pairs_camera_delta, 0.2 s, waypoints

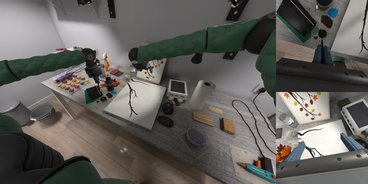R 52 -173 761, 31 19 93, 89 30 -36, 110. L -320 -79 757, 0 75 66, 92 25 -29, 7. Base. Head 21 41. Camera 1409, 0 -75 -66

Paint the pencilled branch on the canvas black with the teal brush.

R: position x=-34 y=-28 z=+31 rotation rx=+4.4 ry=+1.5 rz=-1.0 | L: position x=-2 y=+29 z=+26 rotation rx=-0.1 ry=+0.7 rz=+0.6 grip=-7 | base forward=+0 left=+0 turn_left=+0.0
